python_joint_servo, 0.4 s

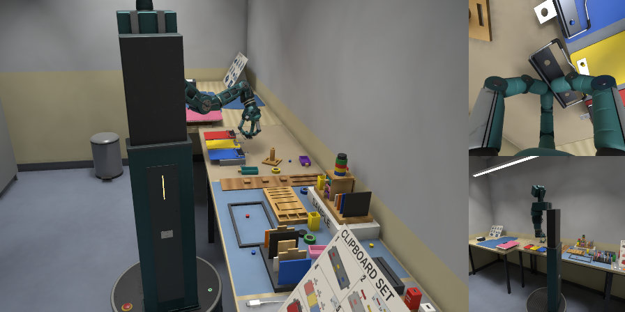R joints 64 42 62 -39 -100 -101, 247 -493 891, 2 2 -100, 89 46 3, 5, tips 0 -8 136, 13 8 136, -7 4 137. Torso joints 691. Base. Camera -1463 119 1569, 88 -27 -40, -29 -96 1
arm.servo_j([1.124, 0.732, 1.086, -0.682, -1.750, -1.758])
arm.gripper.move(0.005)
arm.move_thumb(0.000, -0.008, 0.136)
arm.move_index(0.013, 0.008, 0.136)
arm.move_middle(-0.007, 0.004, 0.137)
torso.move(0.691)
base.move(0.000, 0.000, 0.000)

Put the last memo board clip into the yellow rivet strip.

arm.servo_j([1.106, 0.732, 1.069, -0.686, -1.755, -1.729])
arm.gripper.move(0.000)
arm.move_thumb(0.000, -0.005, 0.134)
arm.move_index(0.008, 0.005, 0.133)
arm.move_middle(-0.001, 0.001, 0.132)
base.move(0.001, 0.000, 0.002)
